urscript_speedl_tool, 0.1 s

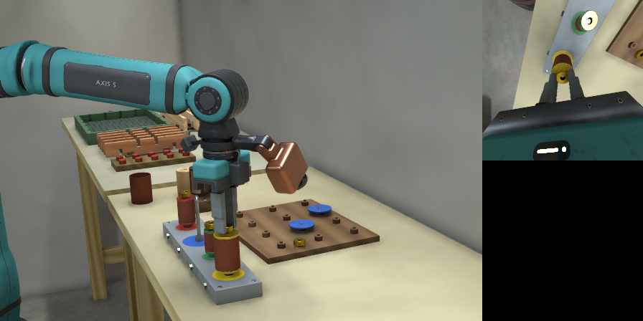R -48 394 1150, 0 100 0, 54 0 84, 22. Camera 517, -1 24 97, 100 5 0

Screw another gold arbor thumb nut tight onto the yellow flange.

speedl(in_tool([0.000, 0.000, 0.000, -0.01, 0.01, 2.03]), a=5)
rq_move(255)
